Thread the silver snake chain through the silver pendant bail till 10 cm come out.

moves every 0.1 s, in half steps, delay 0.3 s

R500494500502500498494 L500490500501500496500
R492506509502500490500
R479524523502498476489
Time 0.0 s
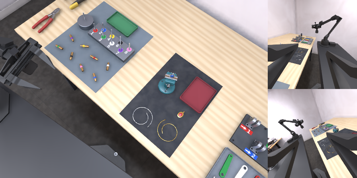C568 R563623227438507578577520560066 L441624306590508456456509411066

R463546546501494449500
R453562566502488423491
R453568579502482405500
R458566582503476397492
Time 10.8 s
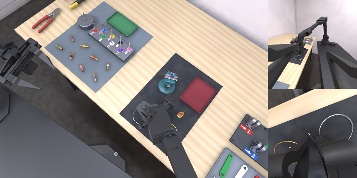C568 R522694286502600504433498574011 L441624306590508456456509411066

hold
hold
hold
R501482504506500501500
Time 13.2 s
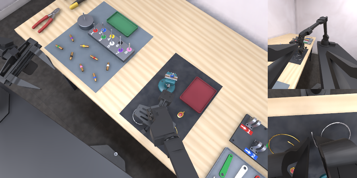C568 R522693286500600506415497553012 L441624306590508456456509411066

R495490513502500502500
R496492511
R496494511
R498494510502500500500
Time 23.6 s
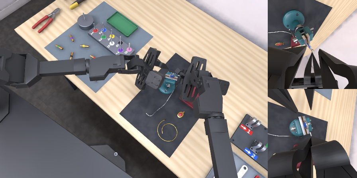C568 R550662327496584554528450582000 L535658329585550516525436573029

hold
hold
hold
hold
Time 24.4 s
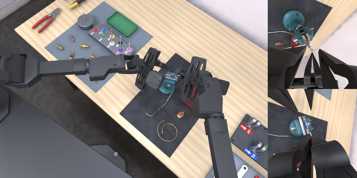C568 R550662327496584554528450582000 L535658329585550516525436573029

hold
hold
hold
hold
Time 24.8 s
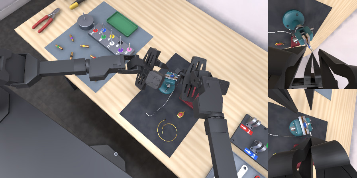C568 R550662327496584554528450582000 L535658329585550516525436573029

hold
hold
hold
hold
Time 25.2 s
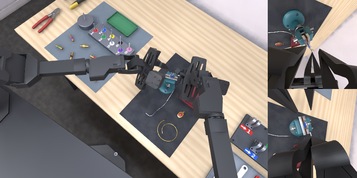C568 R550662327496584554528450582000 L535658329585550516525436573029

hold
hold
hold
hold
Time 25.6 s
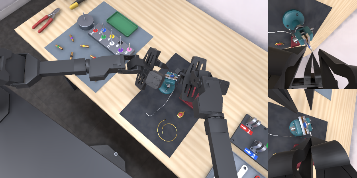C568 R550662327496584554528450582000 L535658329585550516525436573029

hold
hold
hold
hold
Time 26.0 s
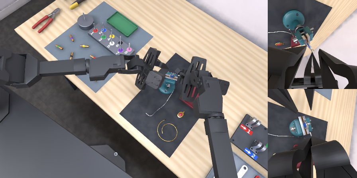C568 R550662327496584554528450582000 L535658329585550516525436573029

hold
hold
hold
hold
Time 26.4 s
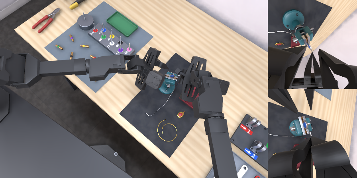C568 R550662327496584554528450582000 L536658329585550516525436573029

hold
hold
hold
hold
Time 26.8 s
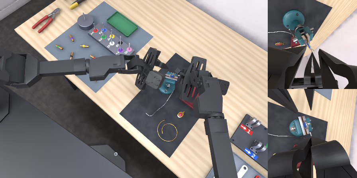C568 R550662327496584554528450582000 L536658329585550516525436573029

hold
hold
hold
hold
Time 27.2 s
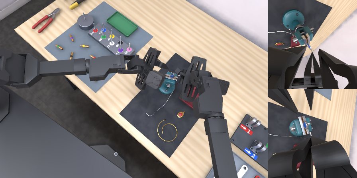C568 R550662327496584554528450582000 L536658329585550516525436573029

hold
hold
hold
hold
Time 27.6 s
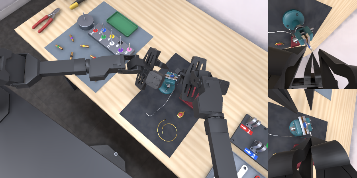C568 R550662327496584554528450582000 L536658329585550516525436573029

hold
hold
hold
hold
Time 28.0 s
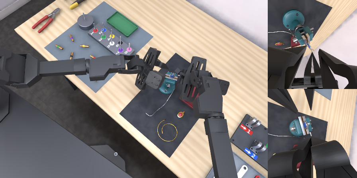C568 R550662327496584554528450582000 L536658329585550516525436573029

hold
hold
hold
hold
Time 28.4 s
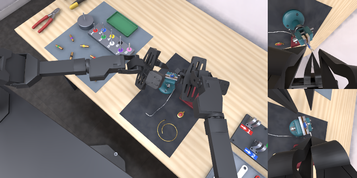C568 R550662327496584554528450582000 L536658329585550516525436573029

hold
hold
hold
hold
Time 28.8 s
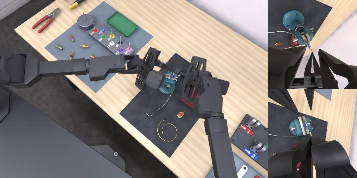C568 R550662327496584554528450582000 L536658329585550516525436573029

hold
hold
hold
hold
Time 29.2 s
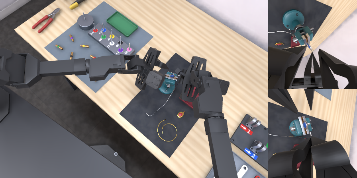C568 R550662327496584554528450582000 L536658329585550516525436573029

hold
hold
hold
hold
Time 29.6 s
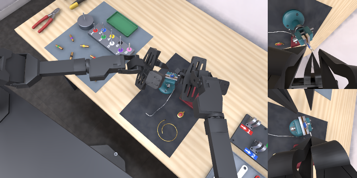C568 R550662327496584554528450582000 L536658329585550516525436573029

hold
hold
hold
hold
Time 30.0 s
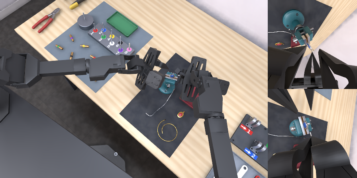C568 R550662327496584554528450582000 L536658329585550516525436573029

hold
hold
hold
hold
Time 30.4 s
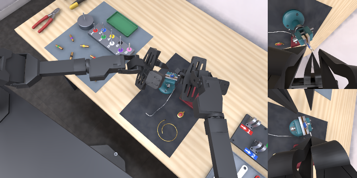C568 R550662327496584554528450582000 L536658329585550516525436573029

hold
hold
hold
hold
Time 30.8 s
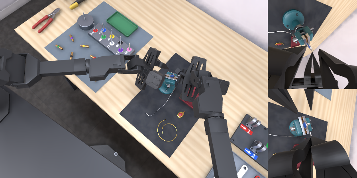C568 R550662327496584554528450582000 L536658329585550516525436573029

hold
hold
hold
hold
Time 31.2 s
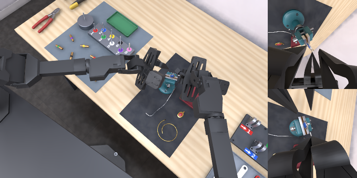C568 R550662327496584554528450582000 L536658329585550516525436573029

hold
hold
hold
hold
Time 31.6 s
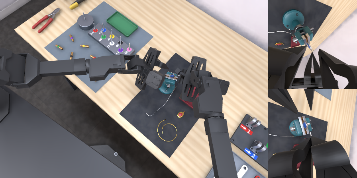C568 R550662327496584554528450582000 L536658329585550516525436573029

hold
hold
hold
hold
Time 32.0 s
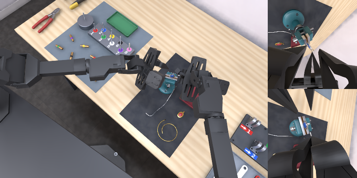C568 R550662327496584554528450582000 L536658329585550516525436573029

hold
R492480509
R486480512
R481480513
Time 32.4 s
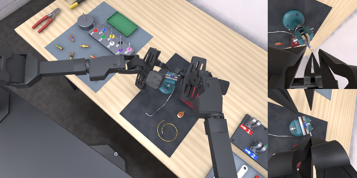C568 R550662327496584554528450582000 L536658329585550516525436573029

R479478514
hold
R490476510
hold
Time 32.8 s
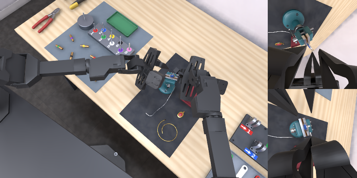C568 R548662328496584553529450581000 L536658329585550516525436573029

hold
hold
hold
hold
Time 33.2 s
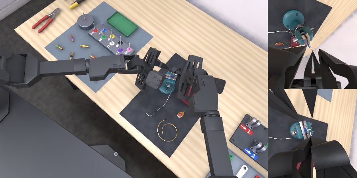C568 R547662328496584553529450582000 L536658329585550516525436573029

hold
hold
hold
hold
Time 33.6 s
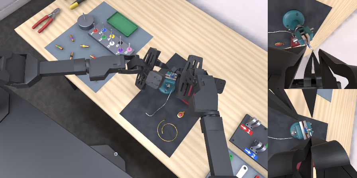C568 R547662328496584553529450582000 L536658329585550516525436573029

hold
hold
hold
hold
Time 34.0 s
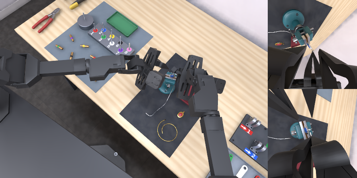C568 R547662328496584553529450582000 L536658329585550516525436573029

hold
hold
hold
hold
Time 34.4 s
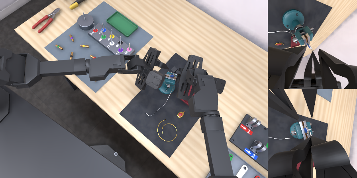C568 R547662328496584553529450582000 L536658329585550516525436573029

hold
hold
hold
hold
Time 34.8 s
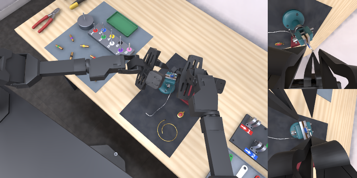C568 R547662328496584553529450582000 L536658329585550516525436573029

hold
hold
hold
hold
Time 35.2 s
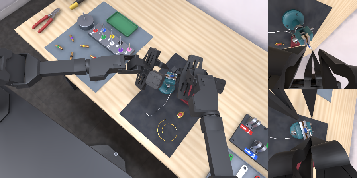C568 R547662328496584553529450582000 L536658329585550516525436573029

hold
hold
hold
hold
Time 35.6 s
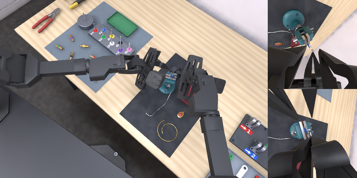C568 R547662329496584553529450582000 L536658329585550516525436573029

hold
hold
R495478507 L508472501501500496481
R492478509 L512474502
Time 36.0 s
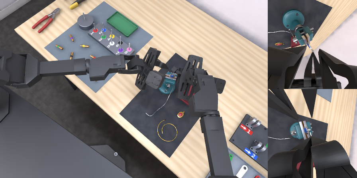C568 R547662329496584553529450582000 L536658329585550516525436573029

L516476503499498496500
R490478508
R490476508 L512472502
R490476508 L510470502501500494500
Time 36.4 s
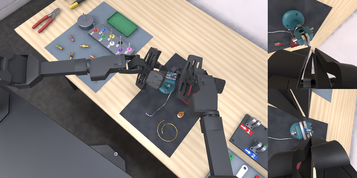C568 R547662329496584553529450582000 L536658329585551516525436573010

R488476510 L508470501
R484476509
R480478508504498501500
R478478508
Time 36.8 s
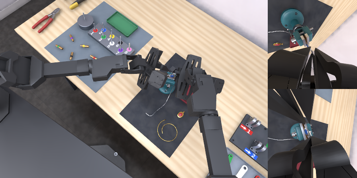C568 R546662329496584553529450582000 L537659330584551516525437573010

hold
R478478508
hold
hold
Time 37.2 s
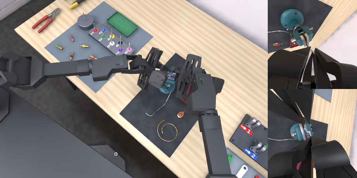C568 R546662329497585553529450582000 L538659330584551516525437573010

hold
hold
hold
hold
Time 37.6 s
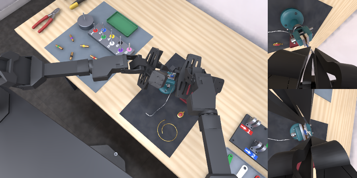C568 R546662329497585553529450582000 L538659330584551516525437573010

hold
hold
hold
hold
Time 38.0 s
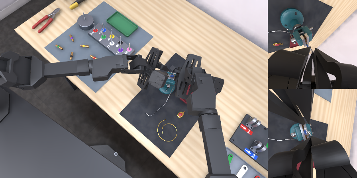C568 R546662329497585553529450582000 L538659330585551516525436573010

hold
hold
hold
hold
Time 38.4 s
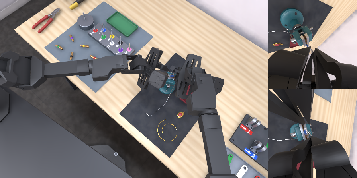C568 R546662329497585553529450582000 L538659330585551516525436573010

hold
hold
hold
hold
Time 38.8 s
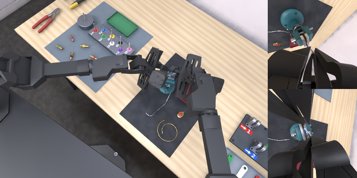C568 R546662329497585553529450582000 L538659330585551516525436573010

hold
hold
hold
hold
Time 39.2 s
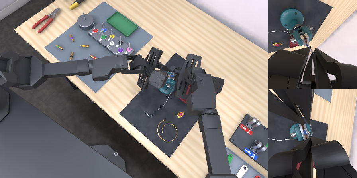C568 R546662329497585553529450582000 L538659330585551516525436573010

hold
hold
hold
hold
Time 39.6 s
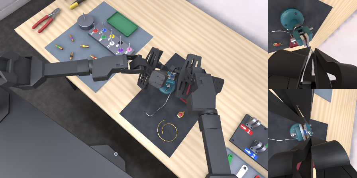C568 R546662329497585553529450582000 L538659330585551516525436573010

hold
hold
hold
hold
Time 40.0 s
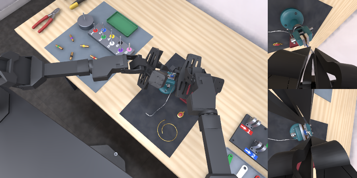C568 R546662329497585553529450582000 L538659330585551516525436573010

hold
R485478505
R493478505504496501500
R497478504
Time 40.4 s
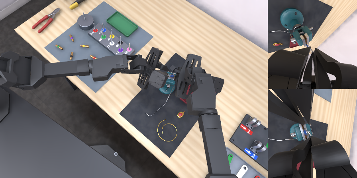C568 R546662329497585553529450582000 L538659330585551516525436573010

R502478502
R503476505
R505476505504500501500
R505476505
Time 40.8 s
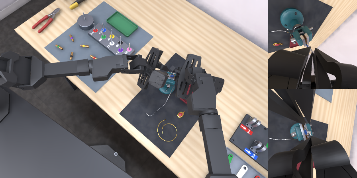C568 R546662329496585553528451582000 L538659330585551516525436573010

R505474505504500501500
hold
hold
hold
